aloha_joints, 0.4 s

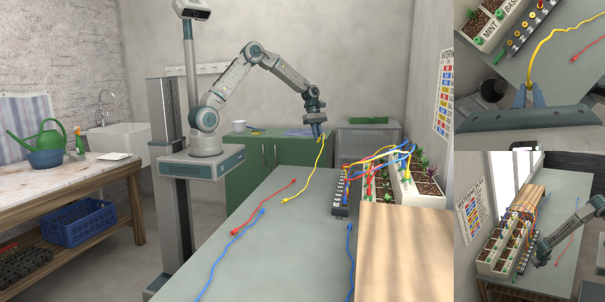R joints -56 39 -18 93 -9 49 93, 511 329 173, 21 -22 -95, -71 -71 1, 13. Torso joints 520. Base. Camera 718 -1151 472, -42 88 -23, 91 42 -6
[-0.969, 0.684, -0.308, 1.624, -0.162, 0.852, 1.616, 0.12, 0.520, 0.000, 0.000, 0.000]

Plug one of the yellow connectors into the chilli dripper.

[-0.911, 0.769, -0.383, 1.460, -0.321, 0.812, 1.473, 0.00, 0.520, 0.000, 0.000, 0.000]
